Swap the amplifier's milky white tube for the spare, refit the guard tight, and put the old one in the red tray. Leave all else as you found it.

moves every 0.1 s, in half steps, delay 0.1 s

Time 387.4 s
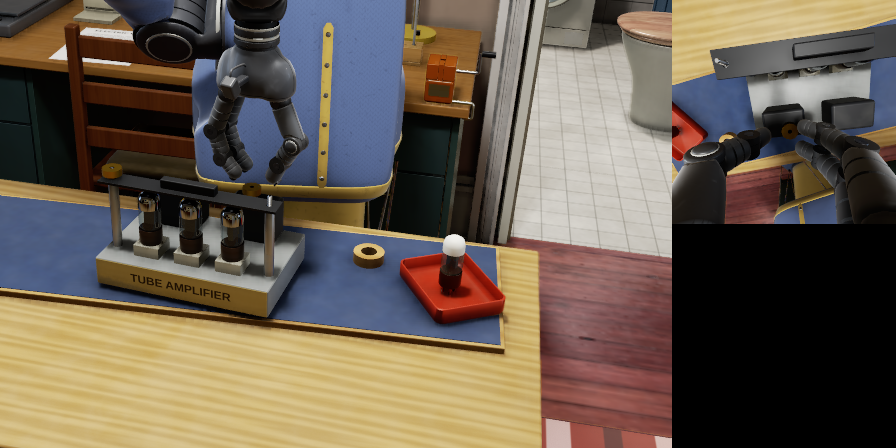C529 R478634541500600500411500545032t500472676i515526678m485526678e382517588

R496514516
hold
hold
hold
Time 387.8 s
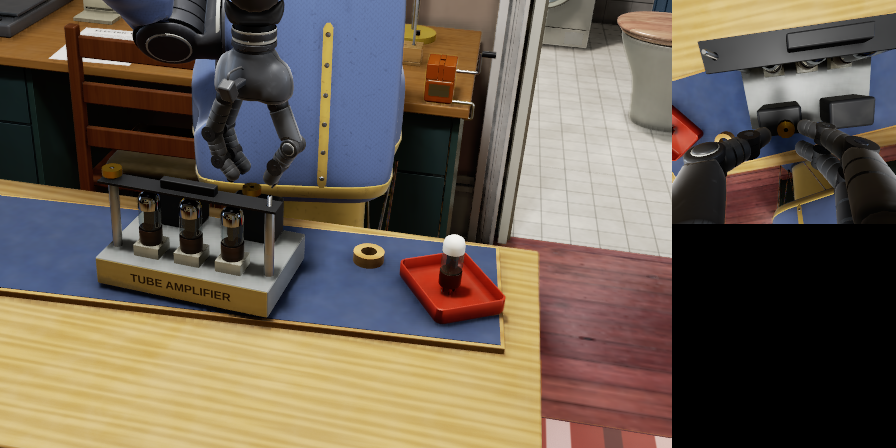C529 R478635543500600500411500545032t500472676i515526678m485526678e380518588

R503502504500502500500
hold
R502504501
R502514501
R502526501t500504500i500495500m500495500
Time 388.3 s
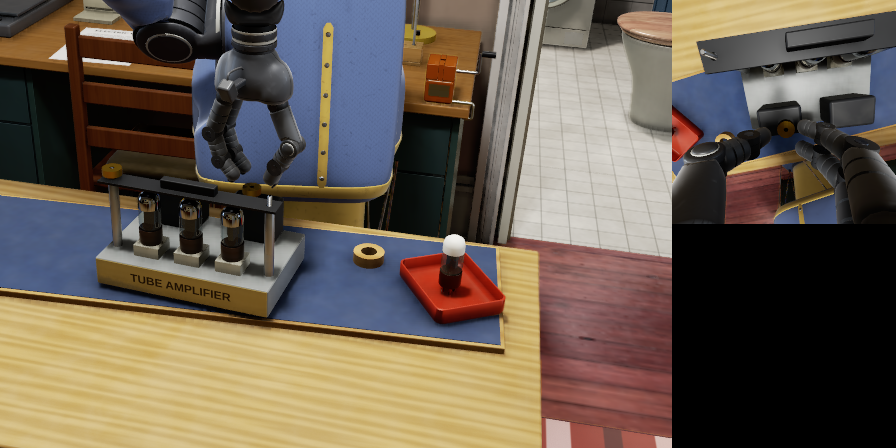C529 R478636543500600500411500545032t500472676i515526678m485526678e380519587

R502530501e496508491
R504526502t500504500m500495500e496506494
R503514504t500499500i500499500m500499500e493504496
Rt500504499i500497499m500497499e495500502
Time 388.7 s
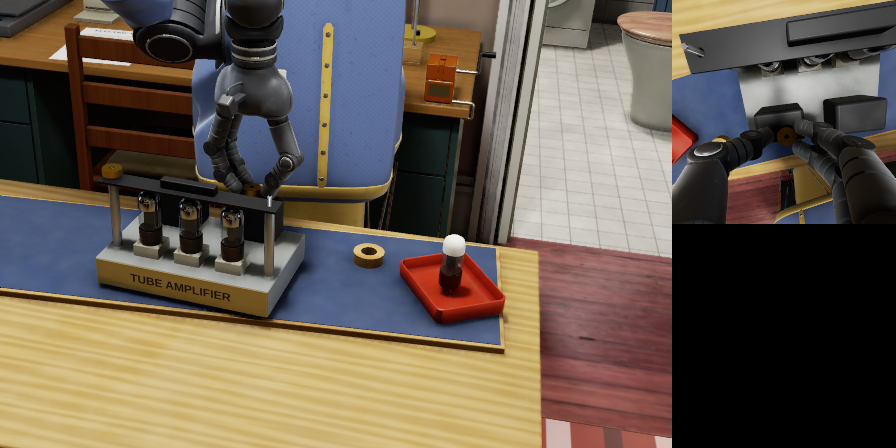C529 R478641543500600500411500545024t500476676i515522678m485521678e381520585

Rt500509497i500493498m500493498
Rt500514496i500490497m500490497
Rt500512496i500491497m500491497
Ri500490497m500491497
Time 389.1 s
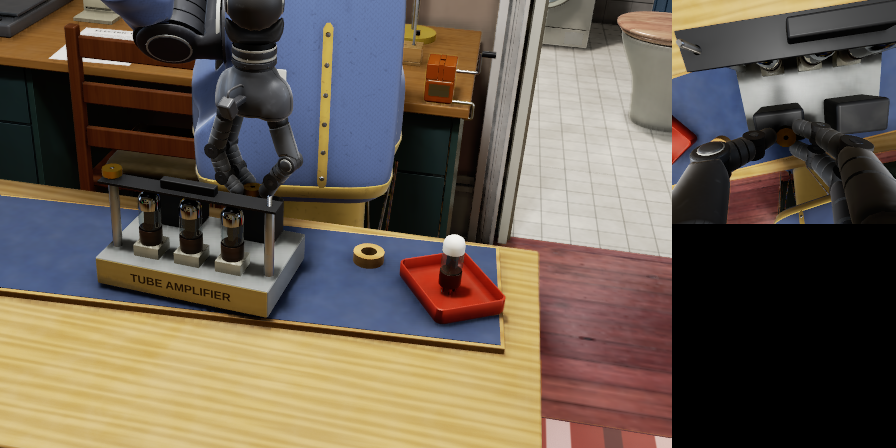C529 R478642543500600500411500545016t500480675i515519677m485518677e381520585

Rt500510496i500489497
Rm500491497
Ri500490497
hold
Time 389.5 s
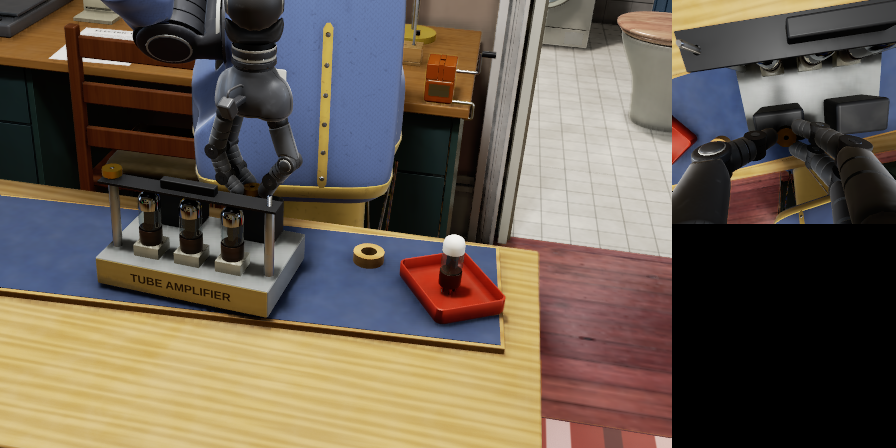C529 R478641543500600500411500545015t500481675i515519677m485518677e381520585

R504496502498496499500
R502478501498486499500
R503460499500470500500
R504448491500448500500e507470535
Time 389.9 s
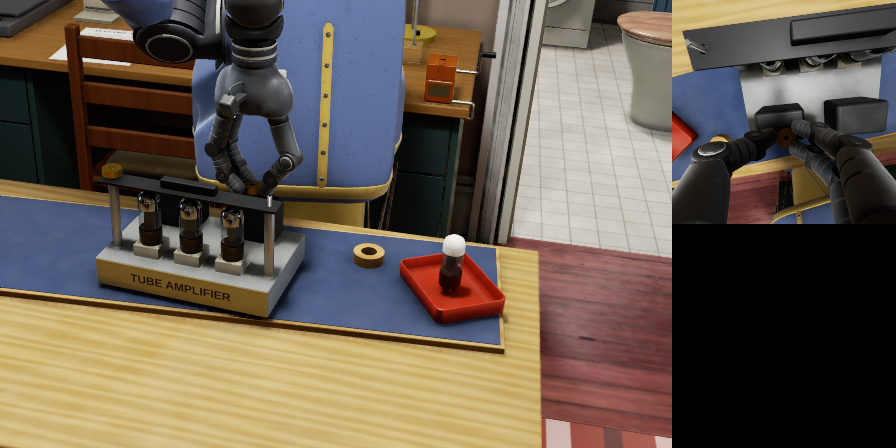C529 R478638542500600499408501539015t500481675i515519677m485518677e380518588

R507444481500432500500e518464536
R511446470500426500500e527466531
R513454460500424500500e533470523
R514464453499424502500e541474516
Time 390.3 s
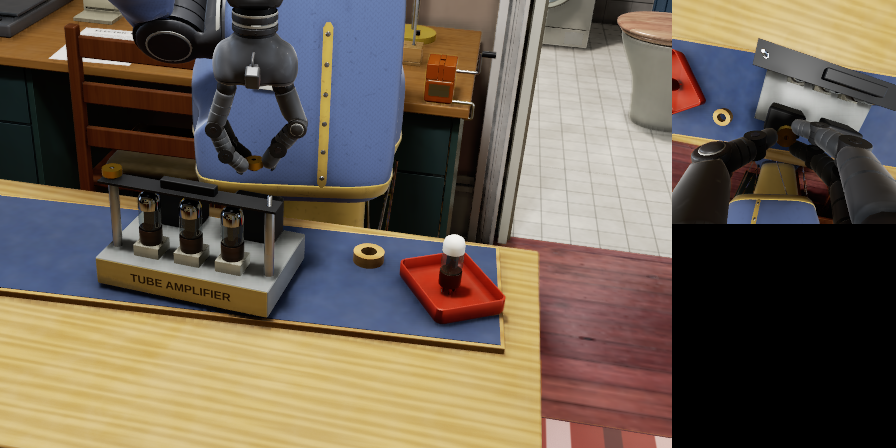C529 R479626536500600500402500483015t500481675i515519677m485518677e386511594

R517468448497424501500e546476512
R519478445498424499500e548478506
R517486444498424499500e545488495
R516496441498424499500e535506475
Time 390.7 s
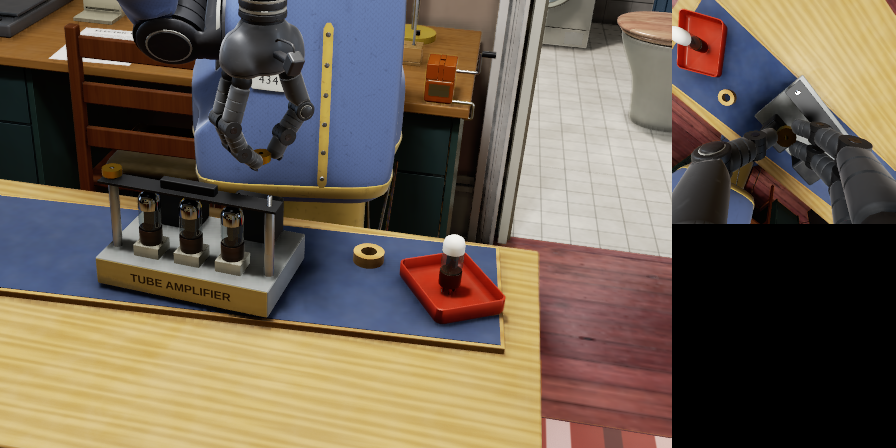C529 R483620524500600500427500432015t500481675i515519677m485518677e396507594

R516508445498428499500e533510470
R512520462498440499500e529506478
R510526480497458501500
R504518496497478501500
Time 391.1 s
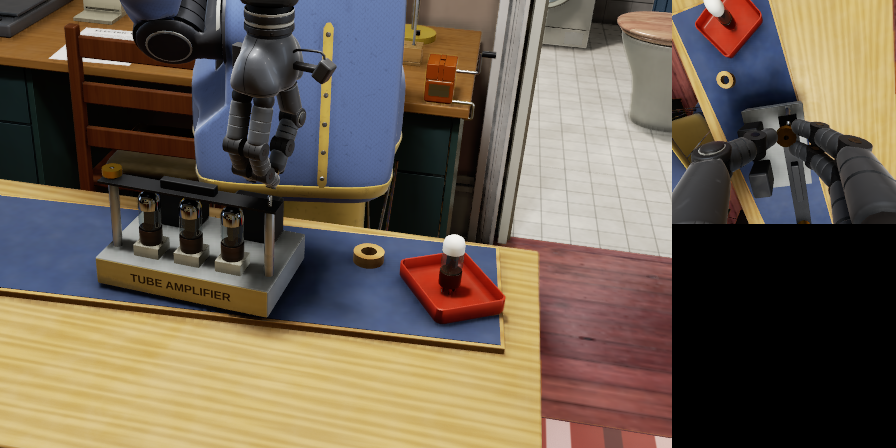C529 R485623515500600501460501408015t500481675i515519677m485518677e402509589

hold
R501500503
hold
R502502501
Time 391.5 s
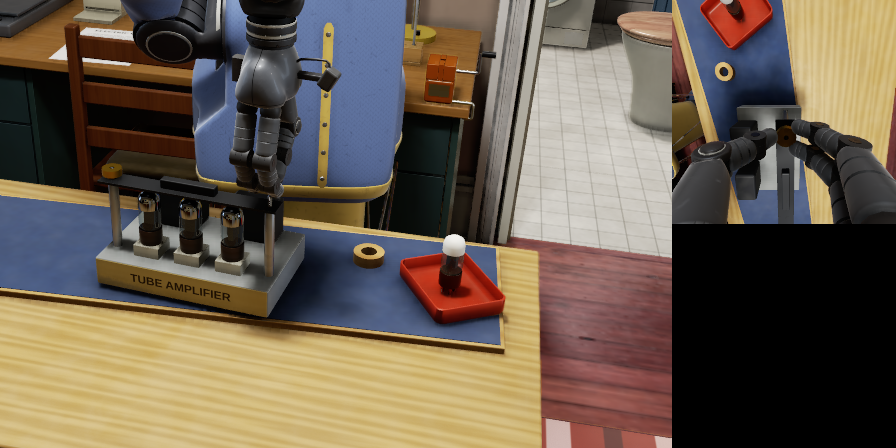C529 R485624515500600500466500406015t500481675i515519677m485518677e402509589

R501504503
R500506504
R500510504
R501512503
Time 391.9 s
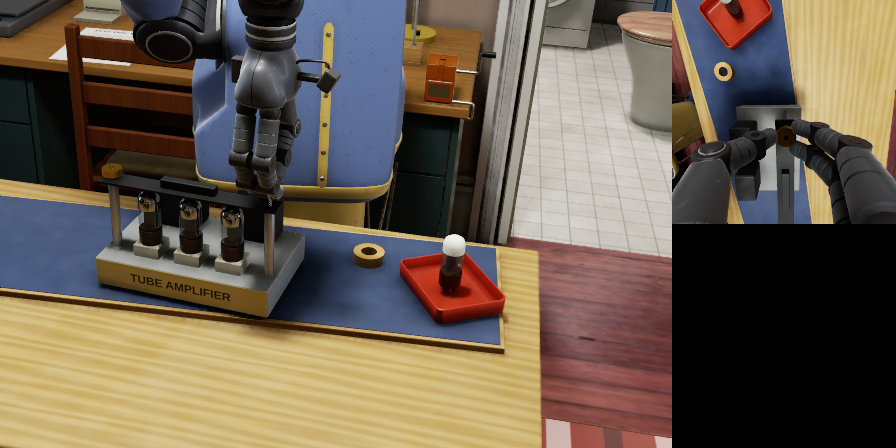C529 R485625515500600500466500406015t500481675i515519677m485518677e402509589

R504512502
R504512502
R503516504
R501514503
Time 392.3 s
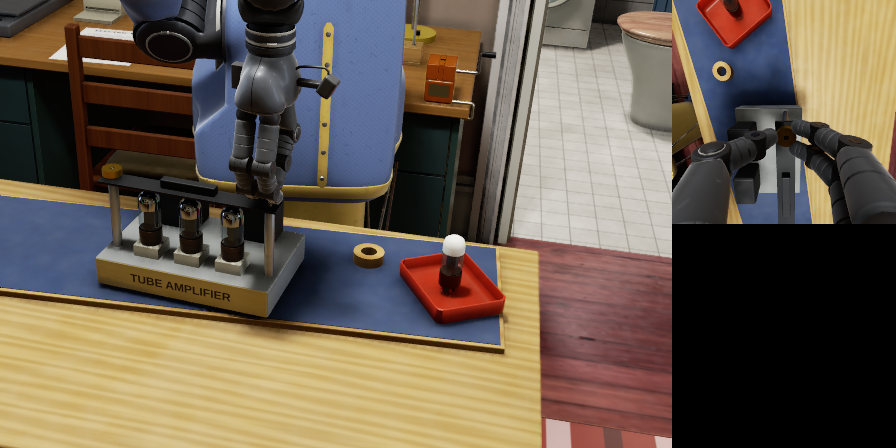C529 R485628515500600500466500406015t500481675i515519677m485518677e402510587

R501510503
hold
hold
hold
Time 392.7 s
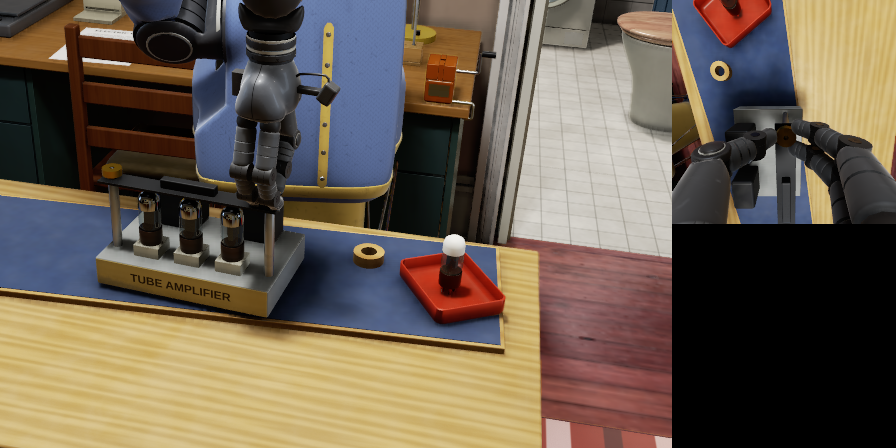C529 R485629515500600500466500406015t500480675i515518677m485517677e402511587

R502502501500542500500e475530470
R502502501502584501500
R502502501503600499500
R504502502502602501500
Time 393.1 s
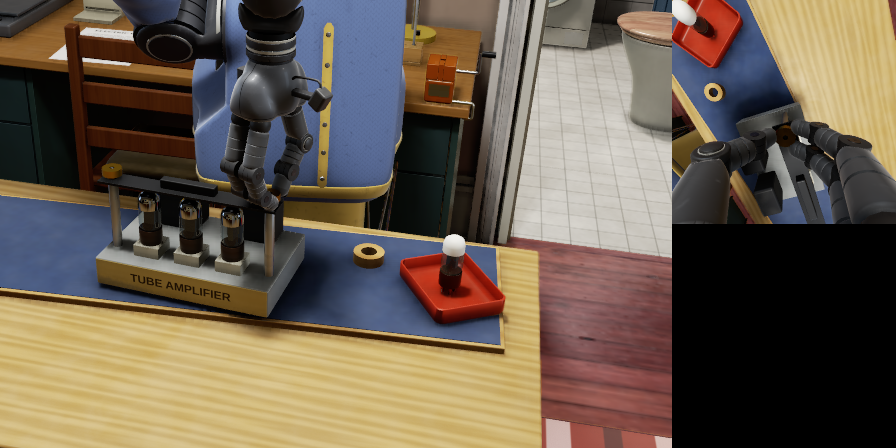C529 R485629514501600500426500433015t500480675i515518677m485516677e396517581

R502502501502602501500
R502502501502602501500
R502502501500600500500e495512488
R500502500499594502500
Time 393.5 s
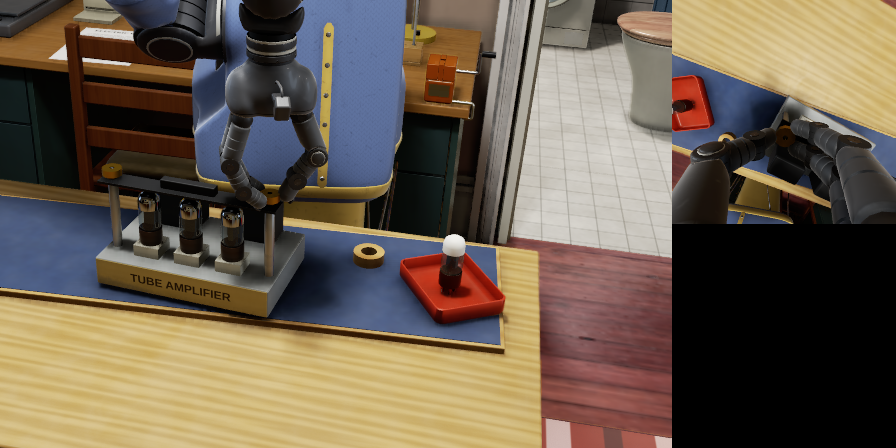C529 R485629514501600500400501502015t500479675i515517677m485516677e393522576

R500500500501590503500e496512489
R500502500502594501500
R500502500500598500500e488522483
R498500499500600500500
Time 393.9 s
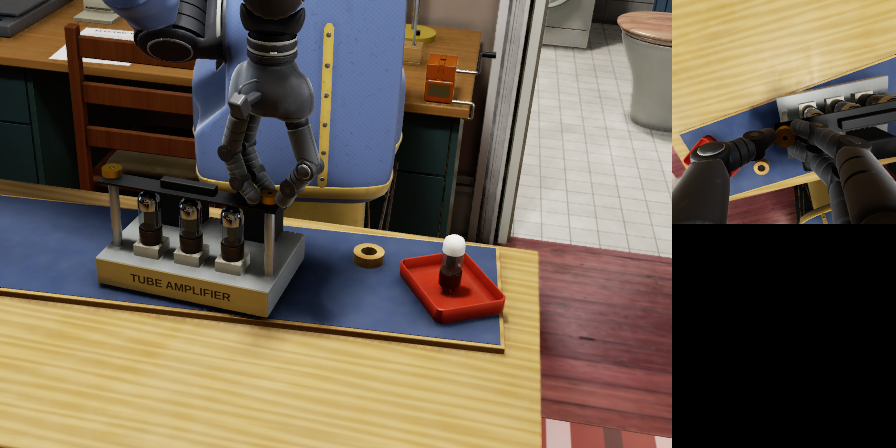C529 R485629514500600500425500566015t500479675i515517677m485516677e392526572

R498502499500602500500e490520484
R498502499502602501500
R497500501502598501500
R497502501500596500500e491520487
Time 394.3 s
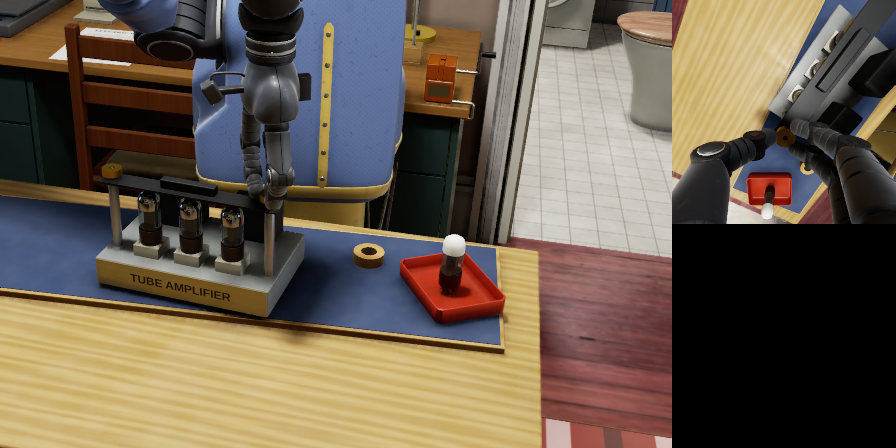C529 R485629514500600500490500600015t500480675i515517677m485517677e389531568

R497502501500598500500
R496500503502596501500
R496502503502594501500e499506493
R498502504501590503500e501496503
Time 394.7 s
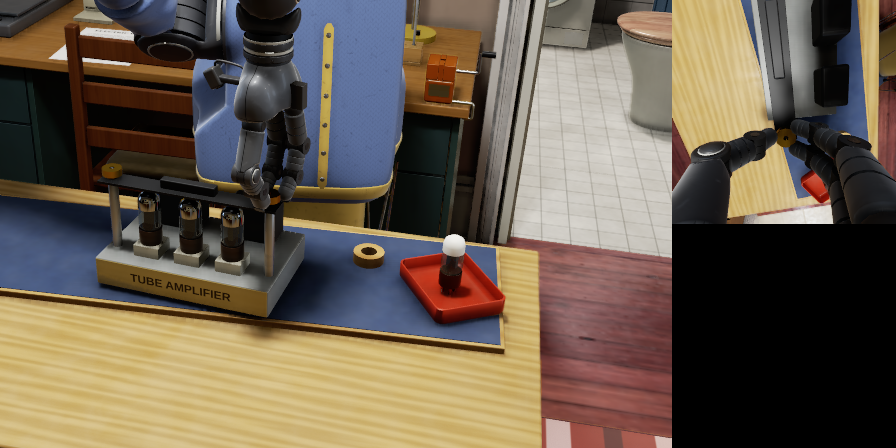C529 R485629514501600500565499576015t500481675i515518677m485518677e387535566

R498500504499590502500e501496503
R498502504500588500500e504486511
R498502504500588500500e502486510
R500500504502588501500
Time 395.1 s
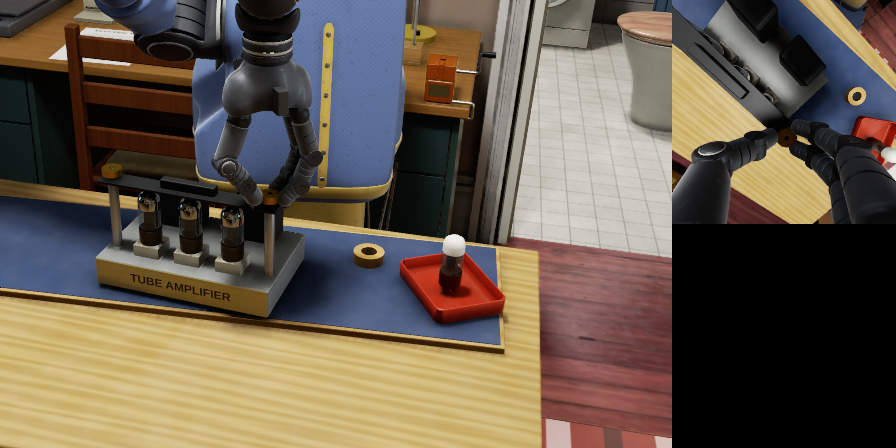C529 R484629514501600500598500520015t500481675i515518677m485518677e387533567

R500502504502590501500e497512492
R500502504500590500500e504490509
R500500504499588502500t500510497i500489496e505486512
R502500505502588501500
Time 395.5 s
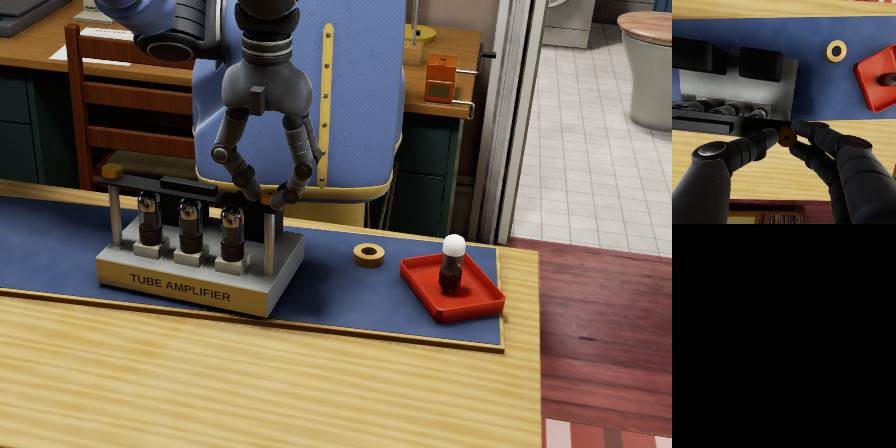C529 R484629514500600499593500463015t500481675i515519677m485518677e388533567

R501502503502590501500e496512489
R501502503500590500500e500498500
R503500504500590500500t500505498i500494498m500495499e506484510
R501500503502594501500t500501500i500499500m500499500e504492504
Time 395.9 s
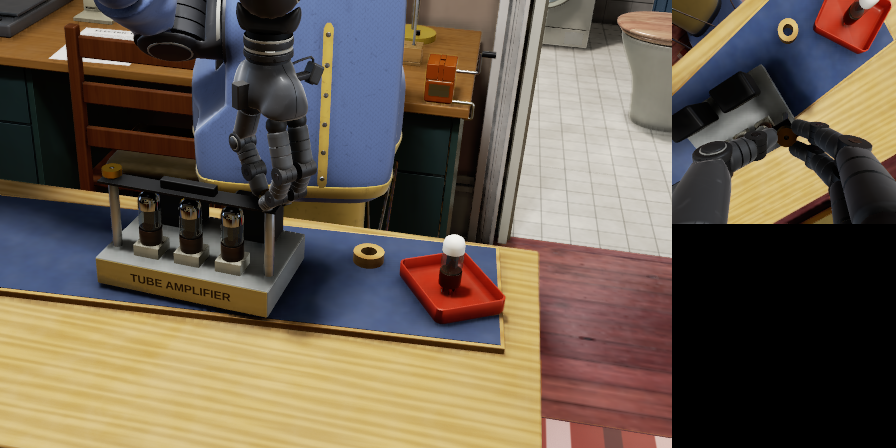C529 R485629515500600500550500413015t500481675i515518677m485518677e387534567

R501498503502586501500t500499500i500501500m500502500
R502500501500552500500t500497500i500502500m500503500
Rt500497500i500503500m500504500
Rm500503500
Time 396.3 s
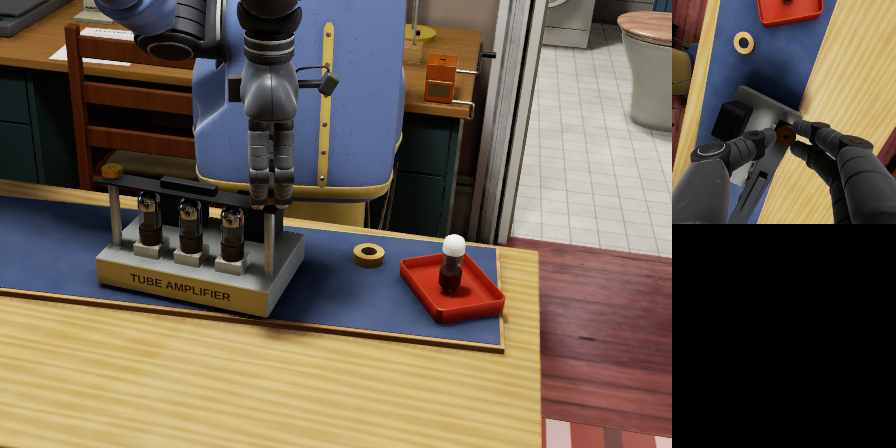C529 R485629515500600500511500401020t500478676i515521677m485521677e387535566

Ri500503500
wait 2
R504500502t500499500i500501500m500501500
Rt500498500m500502500
R503500504t500497501
R503500504i500501501m500502501
